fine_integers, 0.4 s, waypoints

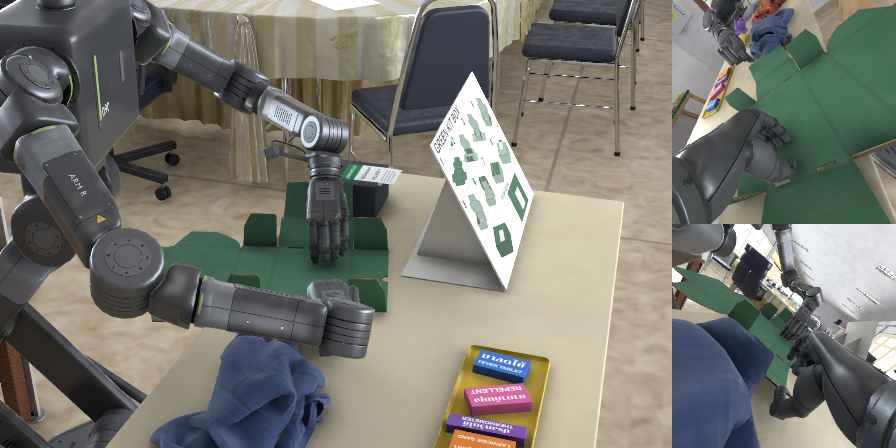R 454 -215 44, -12 48 -87, -22 84 49, 28, tips 16 17 106, 16 78 108, 6 43 74, -10 40 66, -22 39 60. L 411 80 18, 0 0 -100, -15 99 0, 27, tips 15 -26 124, 21 -67 126, 4 -67 125, -12 -68 122, -28 -69 110. Base. Camera 625 -1453 869, -10 88 -46, 99 12 0
45350,-21474,4379,3758,-29598,-7767,2822,1552,1722,10637,1593,7752,10765,615,4336,7391,-980,4020,6608,-2163,3905,5972,41091,7957,1763,2360,-31285,36,2653,1476,-2556,12440,2114,-6722,12554,399,-6695,12488,-1229,-6770,12152,-2780,-6932,10960,0,0,0

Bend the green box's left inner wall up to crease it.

44998,-18235,7500,3812,-29525,-7867,2699,1422,1830,10632,1582,7737,10759,612,4342,7449,-1032,4022,6616,-2082,3905,5974,40966,8084,863,2365,-31287,-14,2589,1376,-2872,12352,2131,-7099,12603,394,-6719,12569,-1211,-6807,12189,-2780,-6897,10960,-1,5,5
